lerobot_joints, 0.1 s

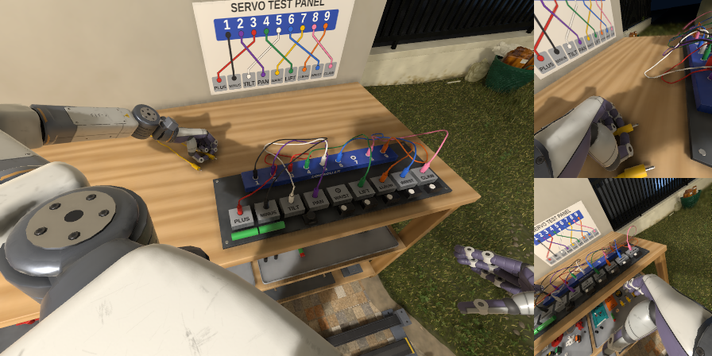R joints 14 67 -24 128 -91 41 -129, 425 -143 106, -21 82 -53, 98 15 -15, 96, tips 15 -12 123, 21 106 124, 4 106 125, -13 107 122, -28 104 102. L joints 79 104 -109 95 -37 30 147, 394 531 -4, 6 -47 -88, -99 -12 0, 3, tips 18 -33 106, 19 -57 107, 7 -44 74, -10 -40 66, -21 -39 59. Torso joints 615. Base. Head 40 50. Camera 108 48 523, 49 41 -77, 64 -77 0
{"right_j1.pos": 14.0, "right_j2.pos": 67.1, "right_j3.pos": -24.4, "right_j4.pos": 127.7, "right_j5.pos": -91.1, "right_j6.pos": 40.6, "right_j7.pos": -129.2, "right_grip.pos": 100, "right_thumb_x.pos": 15.0, "right_thumb_y.pos": -12.1, "right_thumb_z.pos": 123.1, "right_index_x.pos": 21.1, "right_index_y.pos": 105.7, "right_index_z.pos": 124.2, "right_middle_x.pos": 4.0, "right_middle_y.pos": 106.3, "right_middle_z.pos": 125.3, "right_ring_x.pos": -12.5, "right_ring_y.pos": 106.7, "right_ring_z.pos": 121.6, "right_little_x.pos": -28.1, "right_little_y.pos": 104.4, "right_little_z.pos": 102.2, "left_j1.pos": 78.6, "left_j2.pos": 103.6, "left_j3.pos": -109.2, "left_j4.pos": 94.9, "left_j5.pos": -37.2, "left_j6.pos": 30.5, "left_j7.pos": 147.3, "left_grip.pos": 3, "left_thumb_x.pos": 18.4, "left_thumb_y.pos": -32.6, "left_thumb_z.pos": 105.9, "left_index_x.pos": 18.7, "left_index_y.pos": -57.5, "left_index_z.pos": 107.4, "left_middle_x.pos": 6.5, "left_middle_y.pos": -43.9, "left_middle_z.pos": 74.1, "left_ring_x.pos": -9.5, "left_ring_y.pos": -40.1, "left_ring_z.pos": 65.7, "left_little_x.pos": -21.4, "left_little_y.pos": -39.1, "left_little_z.pos": 59.3, "t1.pos": 615.5, "forward.pos": 0.0, "left.pos": 0.0, "turn_left.pos": 0.0, "pan.pos": 39.9, "tilt.pos": 50.1}

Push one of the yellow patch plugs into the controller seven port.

{"right_j1.pos": 14.2, "right_j2.pos": 67.0, "right_j3.pos": -24.5, "right_j4.pos": 127.7, "right_j5.pos": -91.3, "right_j6.pos": 40.8, "right_j7.pos": -129.0, "right_grip.pos": 100, "right_thumb_x.pos": 14.9, "right_thumb_y.pos": -12.0, "right_thumb_z.pos": 123.1, "right_index_x.pos": 21.1, "right_index_y.pos": 105.6, "right_index_z.pos": 124.3, "right_middle_x.pos": 3.9, "right_middle_y.pos": 106.3, "right_middle_z.pos": 125.3, "right_ring_x.pos": -12.6, "right_ring_y.pos": 106.7, "right_ring_z.pos": 121.6, "right_little_x.pos": -28.1, "right_little_y.pos": 104.3, "right_little_z.pos": 102.2, "left_j1.pos": 78.8, "left_j2.pos": 103.3, "left_j3.pos": -109.9, "left_j4.pos": 94.6, "left_j5.pos": -36.6, "left_j6.pos": 30.4, "left_j7.pos": 146.6, "left_grip.pos": 0, "left_thumb_x.pos": 19.0, "left_thumb_y.pos": -44.2, "left_thumb_z.pos": 100.4, "left_index_x.pos": 20.2, "left_index_y.pos": -47.4, "left_index_z.pos": 101.9, "left_middle_x.pos": 6.5, "left_middle_y.pos": -43.9, "left_middle_z.pos": 71.6, "left_ring_x.pos": -9.5, "left_ring_y.pos": -40.2, "left_ring_z.pos": 63.2, "left_little_x.pos": -20.4, "left_little_y.pos": -39.1, "left_little_z.pos": 56.3, "t1.pos": 615.2, "forward.pos": -0.2, "left.pos": 0.1, "turn_left.pos": 0.0, "pan.pos": 39.8, "tilt.pos": 50.0}
